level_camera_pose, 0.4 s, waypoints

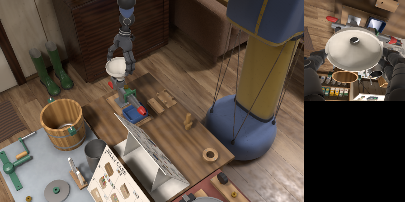R -212 1306 1377, -22 94 -25, 72 -2 -69, 132, tips 0 -79 177, 15 75 178, -15 75 178. Base. Camera 1621, -2 76 65, 100 3 0
R447826594478594475572498431132t500500500i500500500m500500500 B500500500

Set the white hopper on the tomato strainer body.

R446827595477594475572499431117t500511502i500491502m500492502
